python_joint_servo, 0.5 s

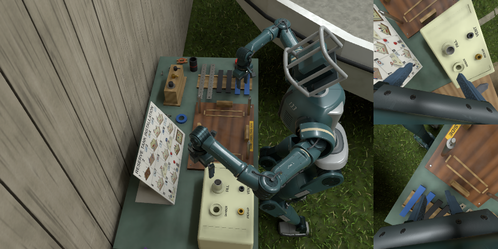R joints 98 76 -93 130 -86 92 -86, 337 -294 156, 0 0 -100, 64 77 0, 46. L joints 109 54 -89 84 -80 108 -102, 490 329 293, 0 0 -100, -71 71 0, 110. Torso joints 305. Base. Camera 354 1143 1593, 14 -61 -78, -99 -12 -8
right.servo_j([1.703, 1.323, -1.627, 2.264, -1.498, 1.607, -1.508])
right.gripper.move(0.046)
left.servo_j([1.902, 0.934, -1.545, 1.473, -1.395, 1.878, -1.786])
left.gripper.move(0.110)
torso.move(0.305)
base.move(0.000, 0.000, 0.000)

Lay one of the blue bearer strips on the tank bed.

right.servo_j([1.603, 1.495, -1.676, 2.259, -1.611, 1.512, -1.303])
